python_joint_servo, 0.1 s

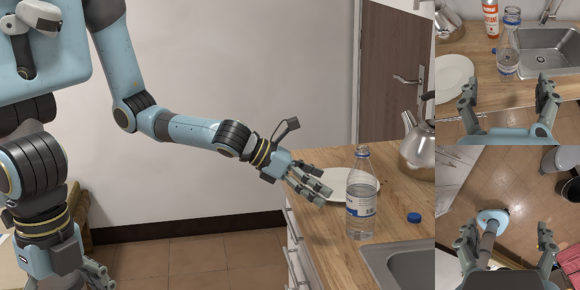R joints 29 0 86 0 -115 0, 516 -241 189, 0 0 -100, 0 -100 0, 104. L joints 0 7 94 -35 -48 -127, 528 395 124, 70 49 -52, 59 -81 3, 104. Torso joints 703. Camera 1047 -493 644, -63 68 -37, 75 66 -8
right.servo_j([0.515, -0.001, 1.495, -0.001, -2.008, 0.000])
right.gripper.move(0.104)
left.servo_j([-0.004, 0.119, 1.635, -0.604, -0.844, -2.224])
left.gripper.move(0.104)
torso.move(0.703)

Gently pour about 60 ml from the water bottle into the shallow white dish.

right.servo_j([0.515, -0.001, 1.494, -0.001, -2.008, 0.000])
left.servo_j([-0.004, 0.115, 1.612, -0.649, -0.807, -2.218])
